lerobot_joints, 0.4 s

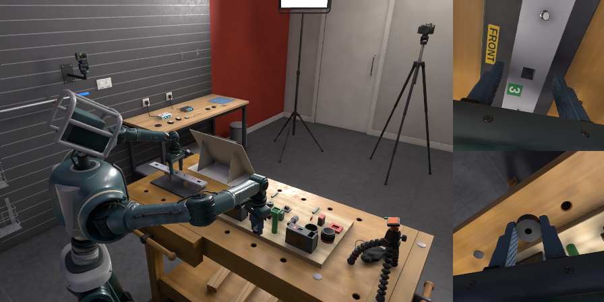R joints 106 42 -115 68 -74 81 -158, 570 -326 162, 1 0 -100, -1 100 0, 29. L joints 98 53 -112 66 -79 77 -57, 543 430 101, 0 0 -100, -93 -38 0, 64. Torso joints 475. Base. Camera -75 -1176 969, 47 79 -40, 86 -52 -1
{"right_j1.pos": 106.0, "right_j2.pos": 41.9, "right_j3.pos": -115.1, "right_j4.pos": 68.3, "right_j5.pos": -73.8, "right_j6.pos": 81.0, "right_j7.pos": -158.0, "right_grip.pos": 26, "left_j1.pos": 97.9, "left_j2.pos": 53.1, "left_j3.pos": -112.3, "left_j4.pos": 66.1, "left_j5.pos": -79.0, "left_j6.pos": 77.2, "left_j7.pos": -57.2, "left_grip.pos": 58, "t1.pos": 475.1, "forward.pos": 0.0, "left.pos": 0.0, "turn_left.pos": 0.0}

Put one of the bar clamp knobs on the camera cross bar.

{"right_j1.pos": 106.1, "right_j2.pos": 41.9, "right_j3.pos": -115.1, "right_j4.pos": 68.3, "right_j5.pos": -73.8, "right_j6.pos": 81.0, "right_j7.pos": -158.0, "right_grip.pos": 0, "left_j1.pos": 103.0, "left_j2.pos": 50.5, "left_j3.pos": -115.0, "left_j4.pos": 69.5, "left_j5.pos": -76.5, "left_j6.pos": 79.3, "left_j7.pos": -18.1, "left_grip.pos": 45, "t1.pos": 475.0, "forward.pos": 0.0, "left.pos": 0.0, "turn_left.pos": 0.0}
